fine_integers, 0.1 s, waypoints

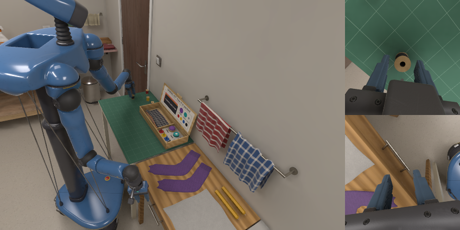R 439 -410 92, 26 0 -97, -97 1 -26, 40. L 257 696 43, 24 -12 -96, -46 -89 0, 49. Base. Camera 468 -1004 1108, 9 79 -60, 99 -4 10
43907,-40957,9215,-20726,20890,-2737,4019,25652,69632,4300,29679,-7236,3990,4922,0,0,0

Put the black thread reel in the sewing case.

43954,-40978,9224,-20725,20889,-2737,4020,25888,69522,3765,29691,-7250,3991,4322,-12,51,5
